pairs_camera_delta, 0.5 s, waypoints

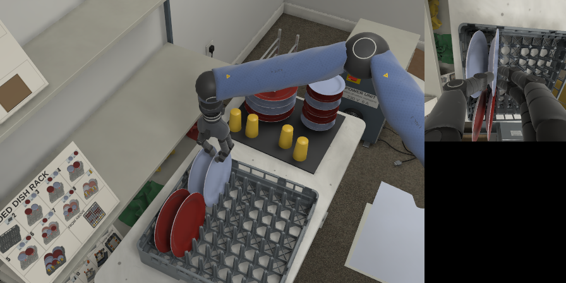R 12 42 1578, 7 68 73, 89 29 -35, 5, tips 0 -13 175, 15 14 178, -15 14 177. Base. Camera 2219, -1 -66 -75

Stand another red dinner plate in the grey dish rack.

position x=+10 y=-32 z=-15 rotation rx=-6.7 ry=+19.4 rz=+17.4 grip=+27 thumb thumb_x=+0 thumb_y=-14 thumb_z=+1 index index_x=+0 index_y=+13 index_z=+0 middle middle_x=+0 middle_y=+13 middle_z=+1 | base forward=+0 left=+0 turn_left=+0.0
